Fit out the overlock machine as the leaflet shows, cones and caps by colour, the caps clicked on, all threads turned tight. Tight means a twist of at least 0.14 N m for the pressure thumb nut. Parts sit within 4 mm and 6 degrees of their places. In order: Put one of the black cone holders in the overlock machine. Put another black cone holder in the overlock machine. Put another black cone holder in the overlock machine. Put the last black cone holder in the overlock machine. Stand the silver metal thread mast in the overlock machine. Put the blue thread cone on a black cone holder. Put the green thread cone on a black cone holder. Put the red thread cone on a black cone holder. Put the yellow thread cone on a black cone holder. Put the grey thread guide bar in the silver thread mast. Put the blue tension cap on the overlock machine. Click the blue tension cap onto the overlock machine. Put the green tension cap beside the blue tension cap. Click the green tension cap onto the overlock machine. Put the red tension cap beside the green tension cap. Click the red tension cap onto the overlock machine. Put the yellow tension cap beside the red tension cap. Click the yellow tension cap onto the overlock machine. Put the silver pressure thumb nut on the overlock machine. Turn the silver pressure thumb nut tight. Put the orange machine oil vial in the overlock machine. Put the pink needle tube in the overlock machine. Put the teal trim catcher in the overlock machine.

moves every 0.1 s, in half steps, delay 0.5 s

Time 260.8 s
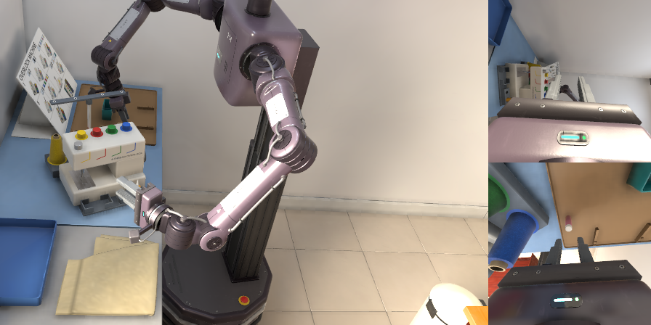C537 R435798672534594504488500599030e449680707 L457726499423500563500400501032e559673492

R502520500
R501512502
hold
hold
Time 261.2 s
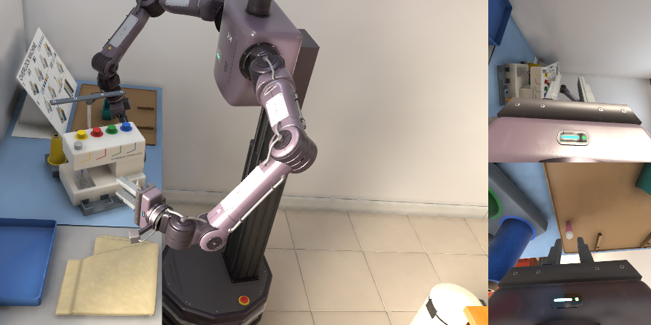C537 R435806672534594504488500599030e448685704 L457726498423500563500400501032e559673492

R502500500500500500497
hold
hold
R501498502
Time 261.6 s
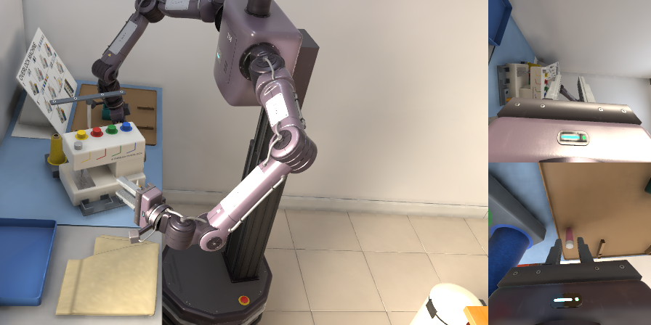C537 R435811672534594504488500599030e448688701 L457726498423500563500400501032e559673492

R501498502498500500497
R501498502498500500497
hold
R501500502500500500497
